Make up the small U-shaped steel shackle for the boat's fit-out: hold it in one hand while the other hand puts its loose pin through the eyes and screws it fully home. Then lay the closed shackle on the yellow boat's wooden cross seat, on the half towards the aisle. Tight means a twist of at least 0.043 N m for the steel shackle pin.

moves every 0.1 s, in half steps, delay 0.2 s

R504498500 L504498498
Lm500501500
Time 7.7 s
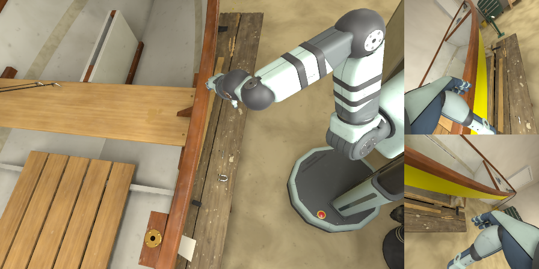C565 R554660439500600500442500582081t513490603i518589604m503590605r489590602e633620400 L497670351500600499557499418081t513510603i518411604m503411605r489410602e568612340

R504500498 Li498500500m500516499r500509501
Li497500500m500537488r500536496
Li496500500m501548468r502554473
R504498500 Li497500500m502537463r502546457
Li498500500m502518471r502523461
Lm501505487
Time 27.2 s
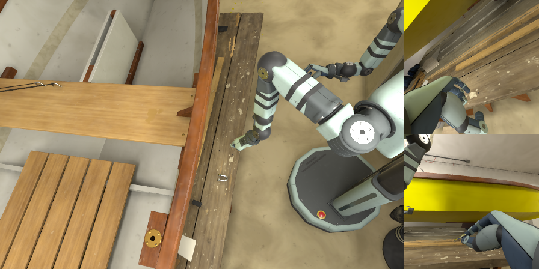C565 R575764418419537455442440556000t512532605i514545606m505537556r492535550e661714440 L503785352509598518595486528030t513490591i513431592m506464562r491466555e533669368

R528498519524480512500e522510495 L455518436488438499500
R527498517524482512500e520512494 L454520434488440499500
R524498517522484511500e517512493 L453520436488440499500
R522498516518486509500e516512492 L456518437488440499500
R518498513517488507500e512510494 L460518442489446501500
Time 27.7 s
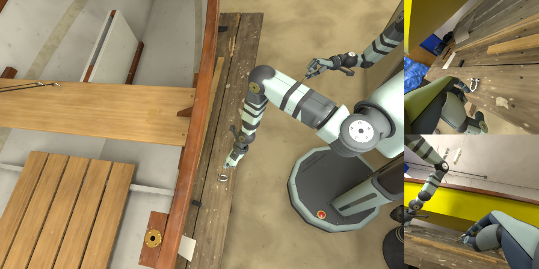C565 R583764424423539450443423529000t512532605i514545606m505537556r492535550e668715439 L490791334502600509564492576030t513490591i513431592m506464562r491466555e525675361

R517498511514490506500e506510495 L465522451491454500500
R515498508512492505500e504510495 L477530469496470500500
R512498505509494504500e503510494 L489532483497484499500
R508500503505496502500e503508496 L498520492
hold
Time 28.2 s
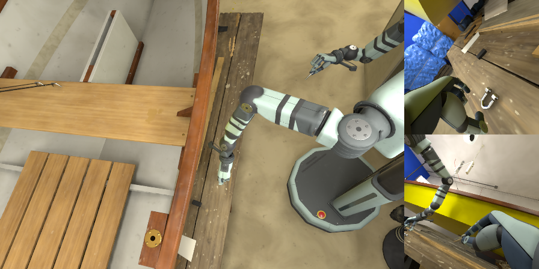C565 R587764428426542448446417511000t512532605i514545606m505537556r492535550e671717438 L480797320500600501524499597030t513490591i513431592m506464562r491466555e518686351

hold
hold
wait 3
L501498502
R501496497
hold
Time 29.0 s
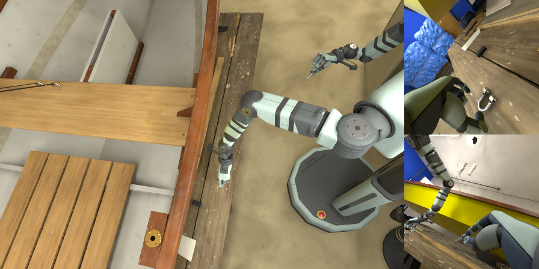C565 R588764429426542447446416508000t512532605i514545606m505537556r492535550e672718437 L480800319501600500521499598030t513490591i513431592m506464562r491466555e518689350

R502498499501500502500
R502498499
hold
L501508497499498503500
L500526496499496503500
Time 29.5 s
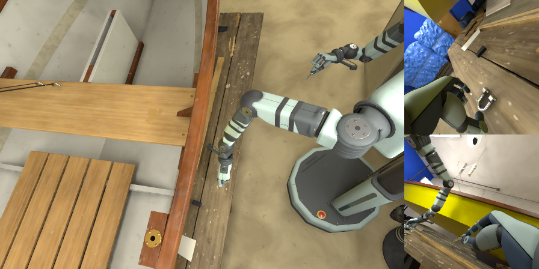C565 R588764429426542448447416508000t512532605i514545606m505537556r492535550e671718437 L479800319501600500521499598030t513490591i513431592m506464562r491466555e518689350

L502534495500494500500
L501530493500494500500
L500520496
hold
hold
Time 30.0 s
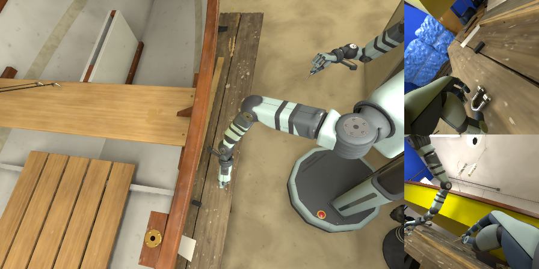C565 R588764429426542448447416508000t512532605i514545606m505537556r492535550e671718438 L479806318500600500517500598030t513490591i513431592m506464562r491466555e518696349

hold
L500500500
Rt500506498i501494498 L500502500
L502504499
L502498499
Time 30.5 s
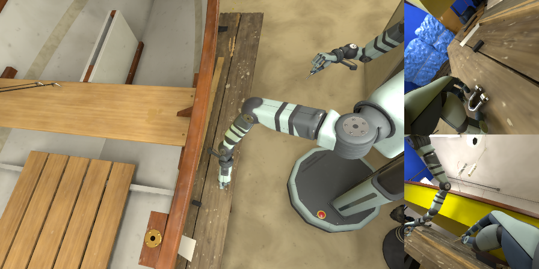C565 R588763429426542448447416508000t512532605i514545606m505537556r492535550e671718438 L479808318500600500517500599030t513490591i513431592m506464562r491466555e518698348

hold
hold
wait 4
L503500501
L504500503
hold
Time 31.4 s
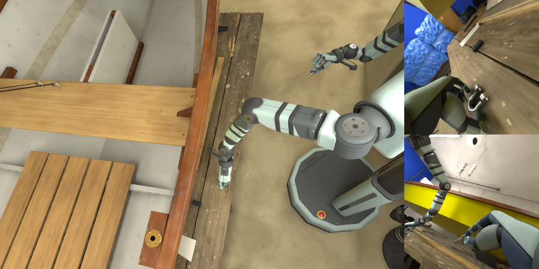C565 R588764429426542448447416508000t512533604i514545606m505537556r492535550e671718437 L479808318500600500517500598030t513490591i513431592m506464562r491466555e518698348

L501500502
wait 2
L502500499
Lt501495500i501504500
Lt501494500i501505500
hold
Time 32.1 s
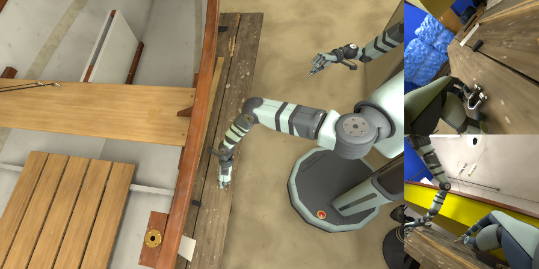C565 R588763429426542448447416508000t512533604i514545606m505537556r492535550e671718437 L479808319500600500517500598030t513490591i513431592m506464562r491466555e519698349

Li500505500
L502500499i500505500
Lt500499500i500505500
Lt500499500i501505500
Lt500498500i500505500
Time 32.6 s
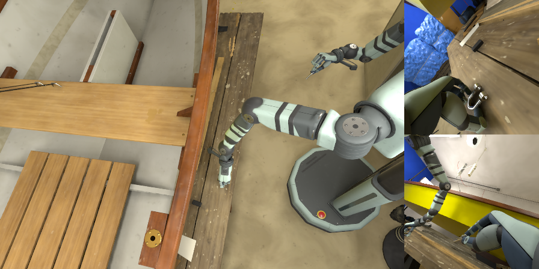C565 R588764429426542448447416508000t512533604i514545606m505537556r492535550e671718437 L479808319500600500517500598020t514484591i514438591m506464562r491466555e519698349

Lt500497500i500505500
L501502497t500496500i500503500
Lt500498499i500502499
L502500499t501495498i501505498m500500498r500500498
Lt501491497i502509496m500500497
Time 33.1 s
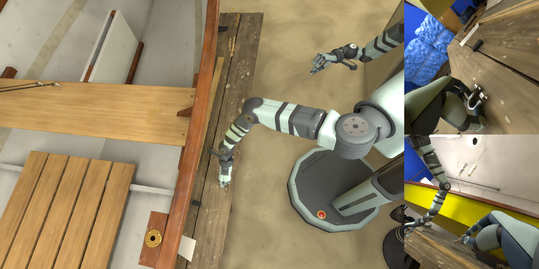C565 R588763429426542448447416508000t512533604i514545606m505537556r492535550e671718437 L479808319500600500517500598016t513482591i514443592m506464562r491466555e519698349

Lr500500497
Lt501491497i502510496m500500497
Lm500500497r500500498
Lr500500498
Lm500500497r500500498
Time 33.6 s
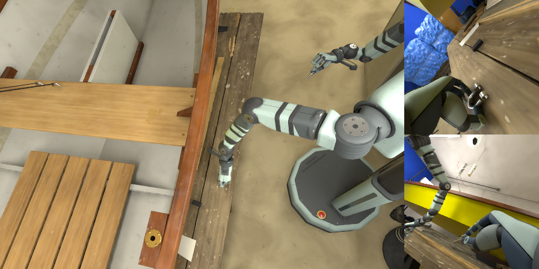C565 R588764429426542448447416508000t512533604i514545606m505537556r492535550e671718437 L480808319500600500517500598014t514480590i515443591m506464559r491466552e519698349

hold
L503482501500502500500m500500497r500499498
L507454505500506500500
L522444525500522500500
L545450551502544499500m500499499r500499498
L559462570502562499500
